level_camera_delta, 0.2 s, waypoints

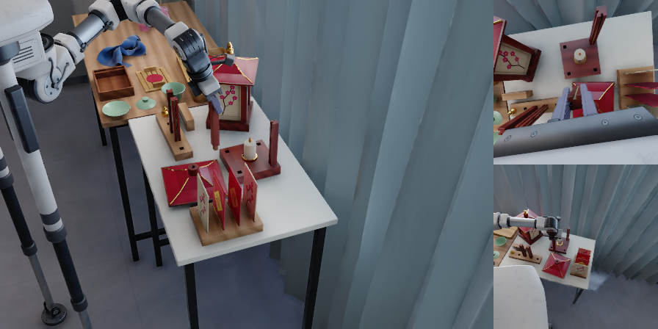R -77 855 1304, 30 94 14, 44 0 -90, 19. Camera 1090, 1 63 77, 100 -1 0

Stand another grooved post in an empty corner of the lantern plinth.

R542499472500505500481
